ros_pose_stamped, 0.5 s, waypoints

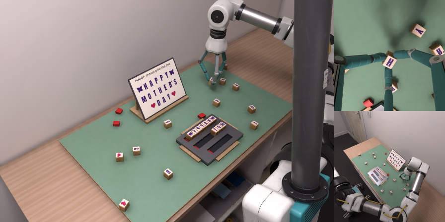R 611 -379 72, 1 -1 -100, -94 -33 0, 19, tips 0 -13 197, 15 6 199, -17 8 199. Base. Camera 17 447 780, 54 -52 -66, -69 -72 0
pose: {position: {x: 0.6110, y: -0.3792, z: 0.0725}, orientation: {x: 0.815, y: -0.580, z: 0.004, w: 0.000}}
gripper: {position: 0.0193}
thumb: {thumb_x: 0.0000, thumb_y: -0.0132, thumb_z: 0.1975}
index: {index_x: 0.0152, index_y: 0.0063, index_z: 0.1991}
middle: {middle_x: -0.0168, middle_y: 0.0077, middle_z: 0.1989}
base: {forward: 0.0000, left: 0.0000, turn_left: 0.000}

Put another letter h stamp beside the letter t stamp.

pose: {position: {x: 0.5037, y: -0.2506, z: 0.0816}, orientation: {x: 0.967, y: -0.255, z: 0.000, w: -0.003}}
gripper: {position: 0.0045}
thumb: {thumb_x: 0.0000, thumb_y: -0.0075, thumb_z: 0.1961}
index: {index_x: 0.0002, index_y: 0.0023, index_z: 0.1941}
middle: {middle_x: -0.0018, middle_y: 0.0027, middle_z: 0.1939}
